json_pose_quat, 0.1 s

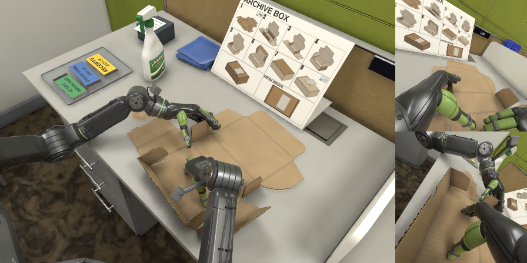R 529 -23 15, 1 2 -100, 15 99 2, 96, tips 15 -10 124, 21 102 125, 4 105 124, -12 107 122, -28 105 102. L 634 95 56, 11 -86 -51, -99 -13 1, 96, tips 15 12 123, 21 -105 125, 4 -106 125, -12 -107 121, -28 -104 102. Base. Camera 273 -398 781, 37 54 -76, 83 -56 1
{"right": {"position": [0.529, -0.023, 0.015], "rotation": [0.005, 0.078, 0.997, 0.010], "gripper": 0.096, "thumb": [0.015, -0.010, 0.124], "index": [0.021, 0.102, 0.125], "middle": [0.004, 0.105, 0.124], "ring": [-0.012, 0.107, 0.122], "little": [-0.028, 0.105, 0.102]}, "left": {"position": [0.634, 0.095, 0.056], "rotation": [0.330, 0.654, -0.571, 0.371], "gripper": 0.096, "thumb": [0.015, 0.012, 0.123], "index": [0.021, -0.105, 0.125], "middle": [0.004, -0.106, 0.125], "ring": [-0.012, -0.107, 0.121], "little": [-0.028, -0.104, 0.102]}, "base": [0.000, 0.000, 0.000]}

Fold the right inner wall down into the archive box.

{"right": {"position": [0.528, -0.025, -0.001], "rotation": [-0.004, 0.077, 0.997, -0.008], "index": [0.021, 0.105, 0.125], "middle": [0.004, 0.105, 0.126]}, "left": {"position": [0.623, 0.096, 0.056], "rotation": [0.331, 0.654, -0.571, 0.370], "index": [0.021, -0.106, 0.124], "little": [-0.028, -0.105, 0.102]}}
